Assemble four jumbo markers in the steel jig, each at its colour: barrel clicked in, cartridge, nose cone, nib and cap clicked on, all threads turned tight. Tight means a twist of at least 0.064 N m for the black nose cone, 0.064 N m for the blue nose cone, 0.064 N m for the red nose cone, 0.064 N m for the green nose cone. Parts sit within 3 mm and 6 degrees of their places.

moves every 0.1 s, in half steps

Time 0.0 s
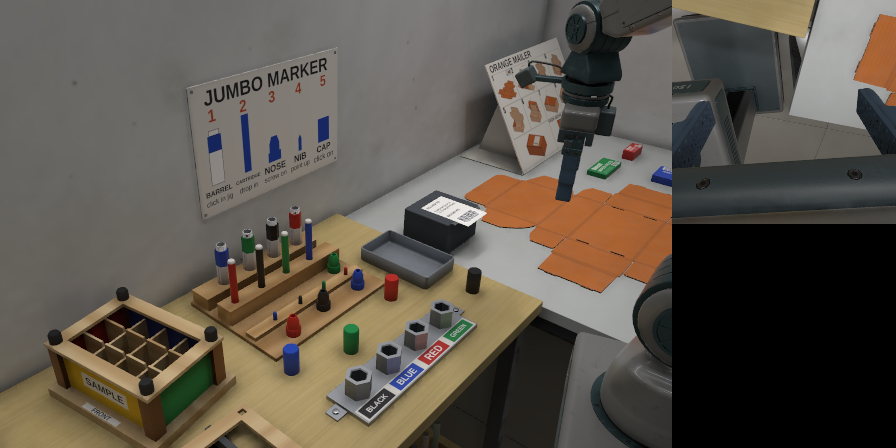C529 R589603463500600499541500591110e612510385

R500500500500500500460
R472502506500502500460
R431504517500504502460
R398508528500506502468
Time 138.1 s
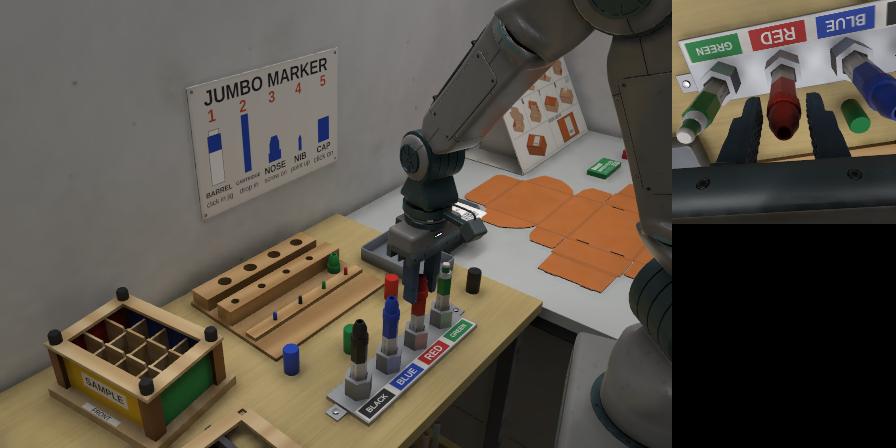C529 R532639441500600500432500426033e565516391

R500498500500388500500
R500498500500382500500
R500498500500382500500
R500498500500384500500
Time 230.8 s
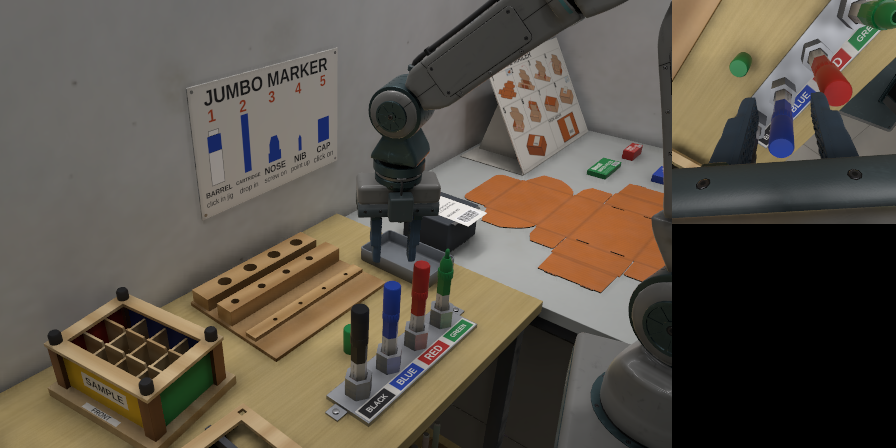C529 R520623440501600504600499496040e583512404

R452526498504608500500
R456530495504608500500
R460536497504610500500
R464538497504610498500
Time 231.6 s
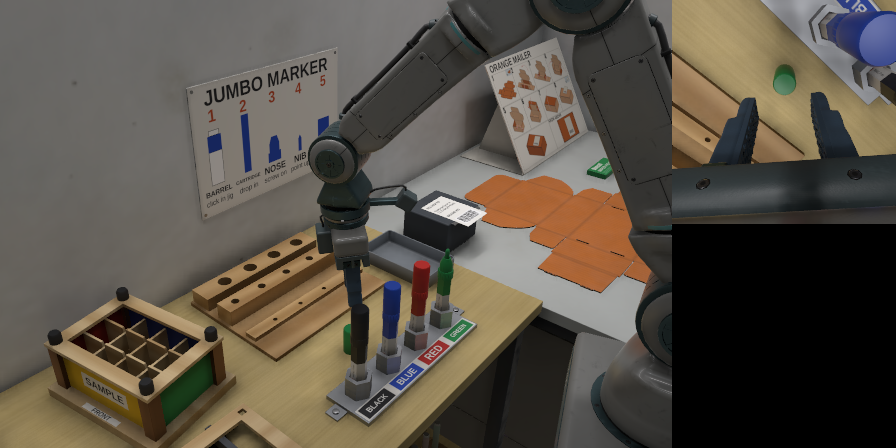C529 R507639439510599500500500400040e561521411

R496552498500566498500e456522497
R498550498500526500500e459520491
R500548498e463520493
R500544500500500500500e467518495
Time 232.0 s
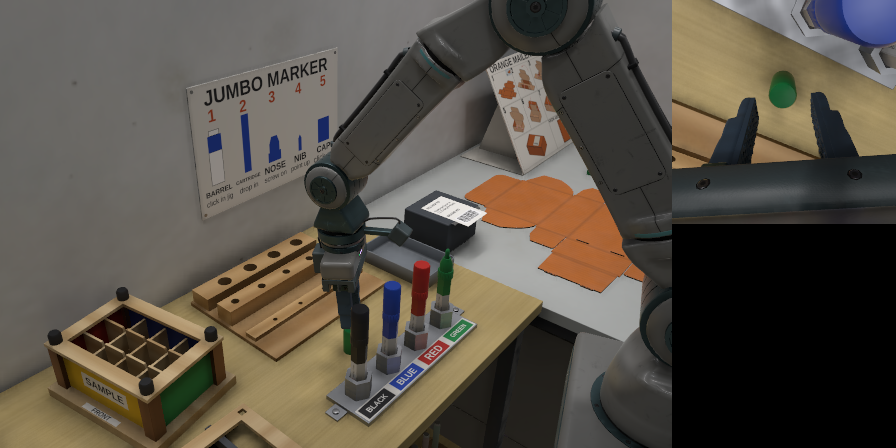C529 R506649439510599497480499402040e552526411

R502528500
R500512500
hold
hold
R500532500e476516496
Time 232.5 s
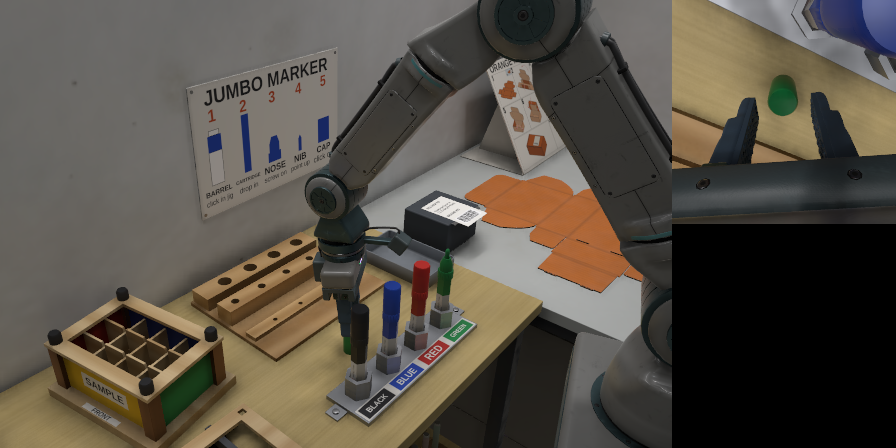C529 R506652438510599497480500402040e550527410

R500560502e455530492
R500556502e459528491
R498524502e479514492
R502504500
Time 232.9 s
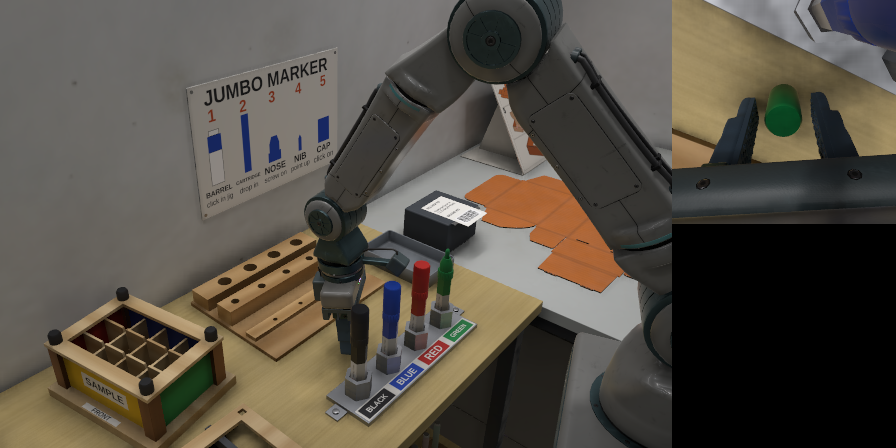C529 R506661439510599497480500402040e542532409

hold
R500500500
R500500500502500500460
hold
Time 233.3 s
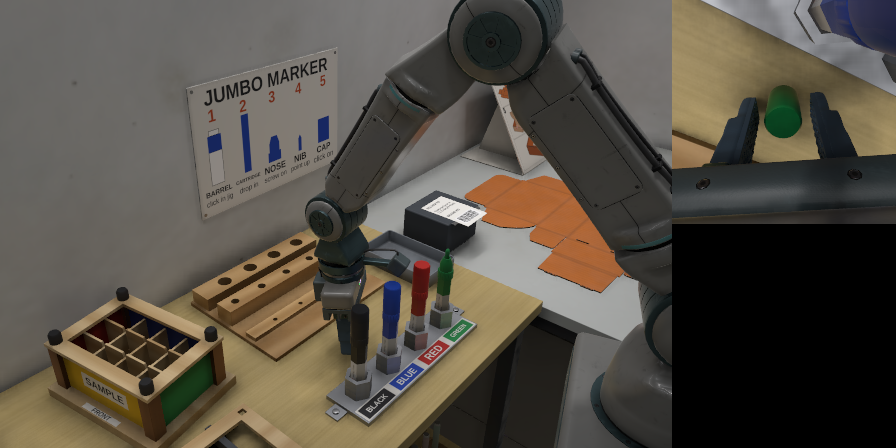C529 R506661439510599498480500402025e542532409

R500500500
hold
R500494502
R500466500
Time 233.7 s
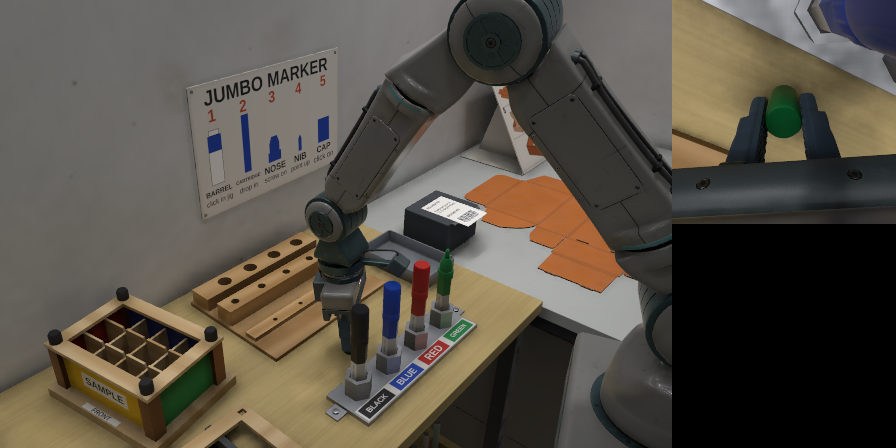C529 R506661439511599498480500402024e542532408

R500432500500498500500
R502406500500492500500
R506396502500486500500
R510392505500480500500
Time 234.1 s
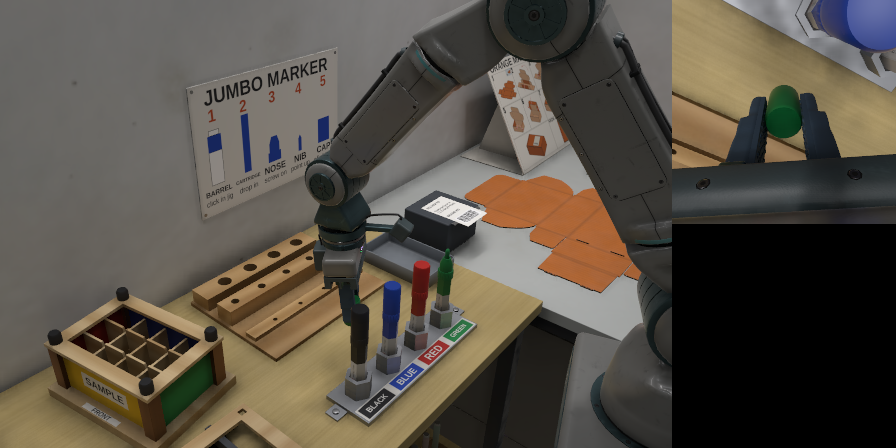C529 R506647439510599499484500401024e552524404

R517392507498478500500
R525394510498478498500
R531396514500478498500
R539400517500476500500
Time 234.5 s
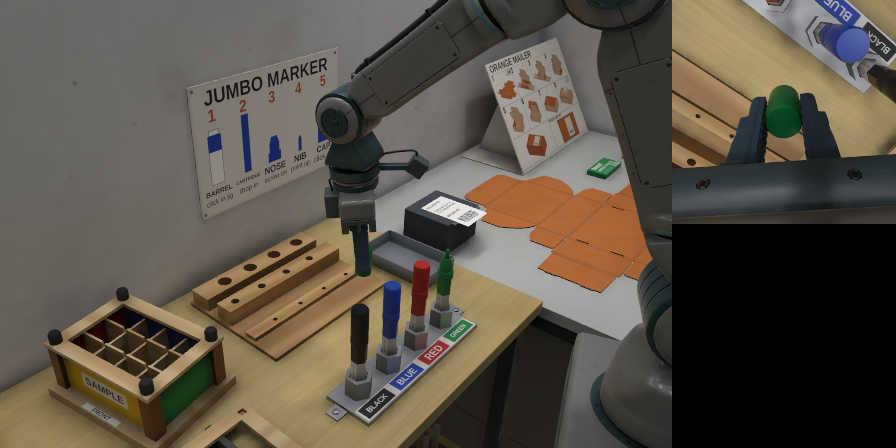C529 R511622441510599500501500400024e567516400

R546404518500476500500
R556410524500478498500
R564418527500478498500
R577434532500478500500
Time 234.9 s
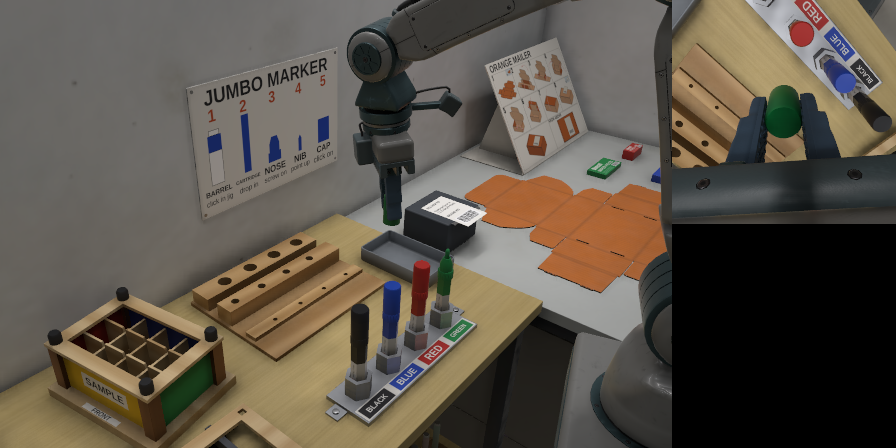C529 R522604445510599502517500402024e582511396

R585456535500476500500
R587498535500476498500
R577540534500478498500
R556578526500478498500
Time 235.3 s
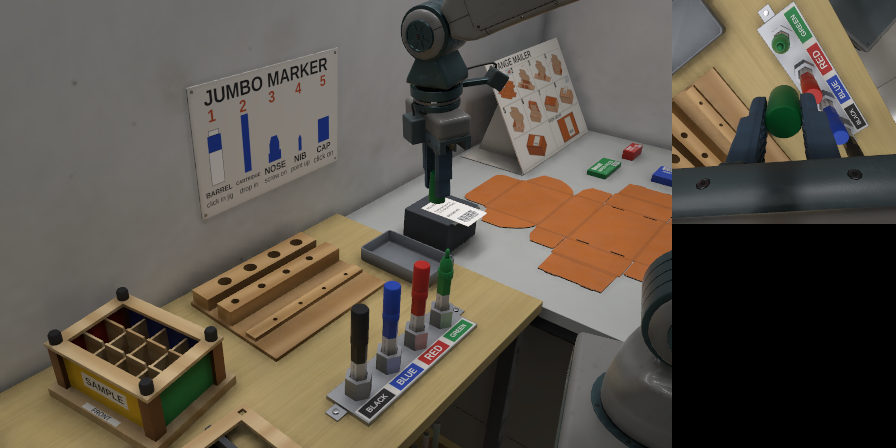C529 R537600451510599503532500405024e592510394

R535594517500478500500
R519592509500480500500
R508576503500484500500
R502544502500490500500
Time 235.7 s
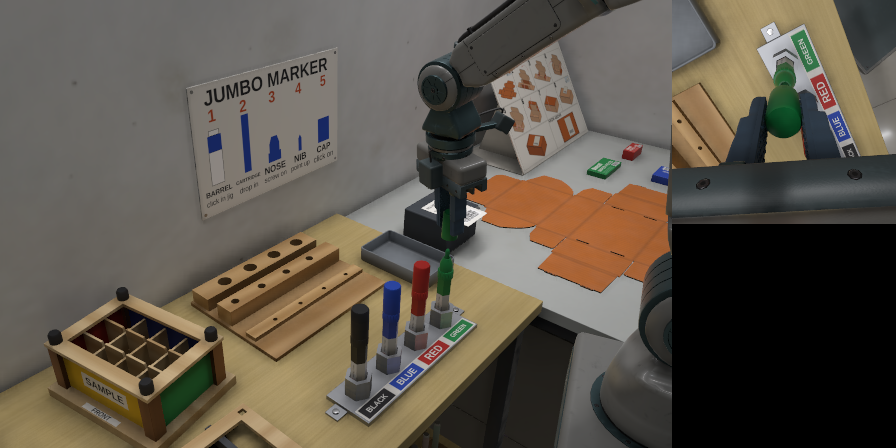C529 R544620454510599504546499411024e586511398

R500516500
hold
hold
hold
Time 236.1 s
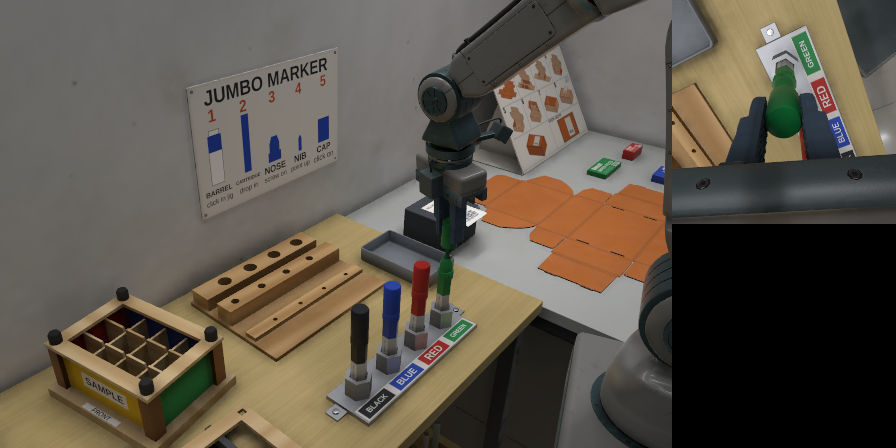C529 R544622454509599504548499412024e585511399

R500514500
R500530500
R498538500
R498536500502500500500
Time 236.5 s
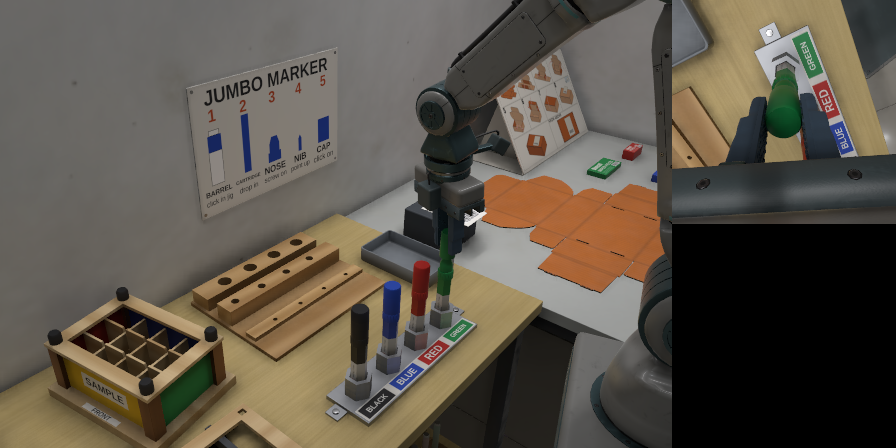C529 R544627454510599504548499412024e582512400

R500528500
R500520500
R500510500
hold
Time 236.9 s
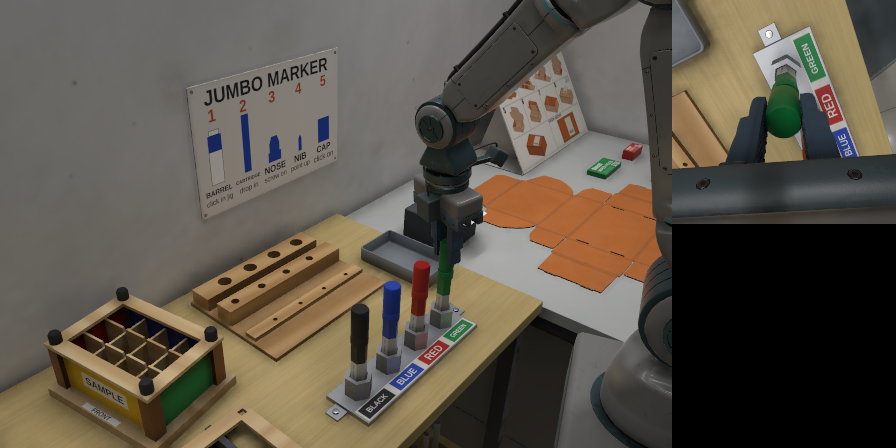C529 R544631454510599505548500412024e579513402

hold
hold
R500506500
R500512500
R500520500
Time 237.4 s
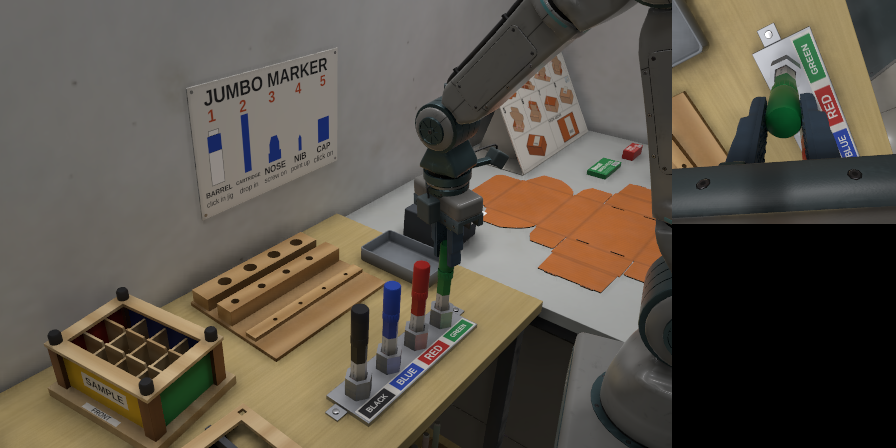C529 R544632454510599505548500412024e578513402

R500524500
R500524500
R500522500
hold
hold
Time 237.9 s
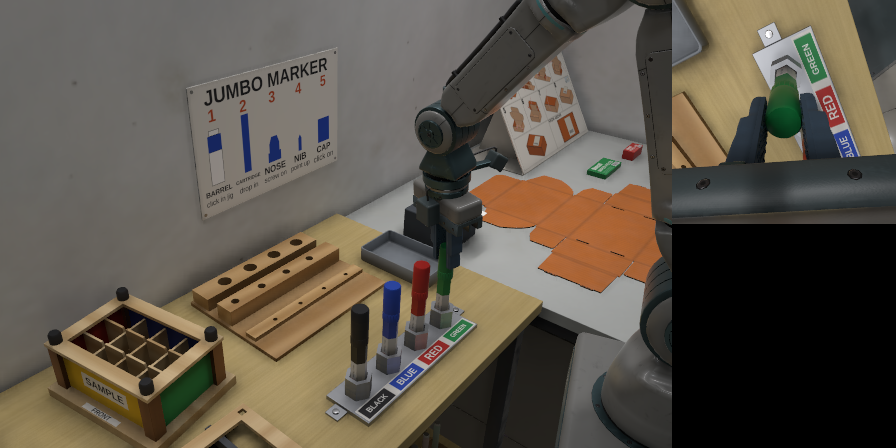C529 R544633454510599505548500412024e578513403

R500510500
R500498500
R500496500
hold
hold
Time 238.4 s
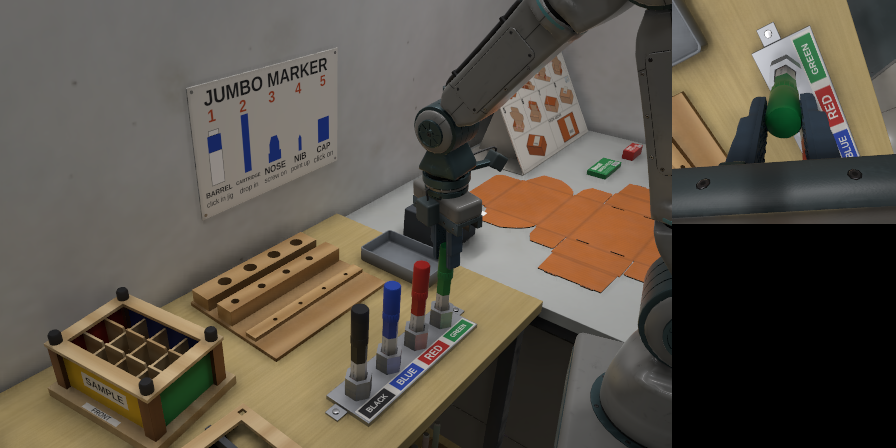C529 R544633454510599505548499412024e578513402

R500496500500500500516
hold
hold
hold
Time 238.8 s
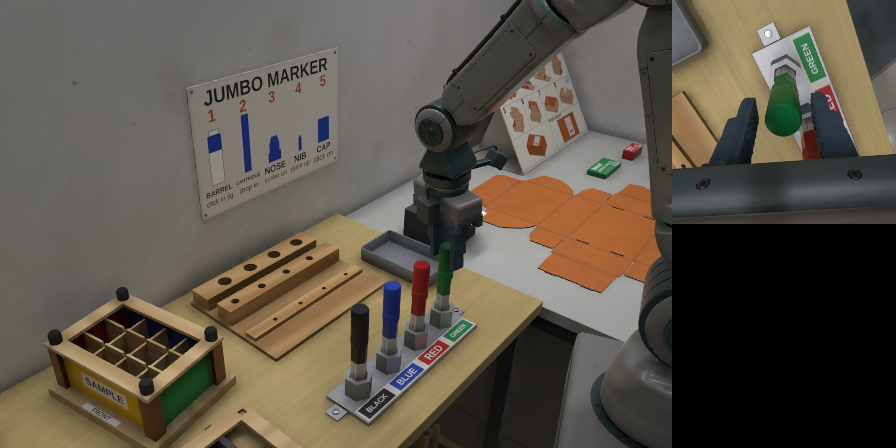C529 R544632454510599505548499412040e578513402

R500480500
R500438500
R502402500
R502390500
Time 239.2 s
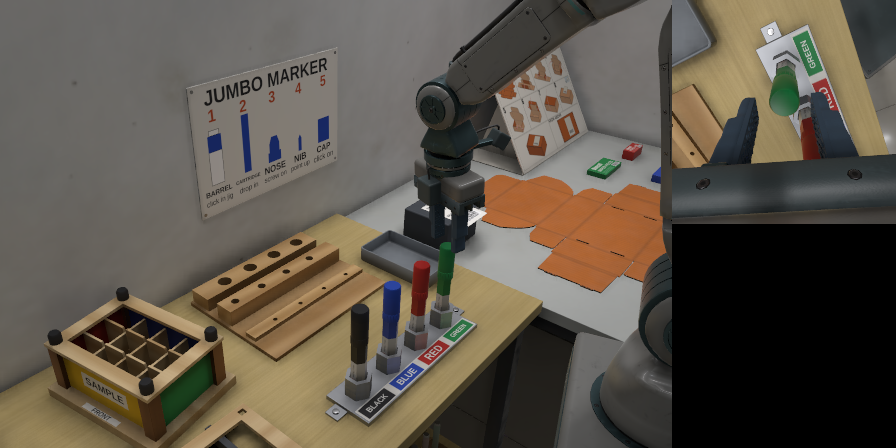C529 R544624454509599505548500412040e585511398

R500410500
R500450500
hold
hold
